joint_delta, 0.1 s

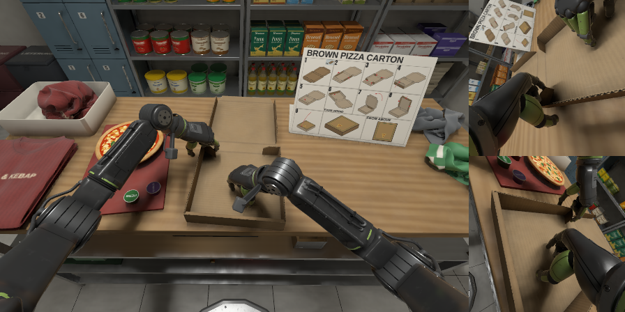R joints 31 23 -49 111 29 -76 17, 433 -19 17, 1 1 -100, 76 65 1, 36, tips 15 12 124, 15 81 125, 6 44 74, -10 40 66, -21 39 60. L joints 48 21 -38 73 62 -69 -52, 592 102 38, 21 5 -98, -27 96 -1, 41, tips 15 -9 125, 15 -87 125, 6 -44 74, -10 -41 66, -22 -39 59. Torso joints 430. Base. Head 0 49. Camera 99 0 577, 66 0 -75, 0 -100 0

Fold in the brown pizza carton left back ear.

R493501496492494510498485t501507500i499500500m500500500r500500500l500500500 L492494500520440512614497t500498500i500502500m500500500r500500499l500500500 B500500500 E501499
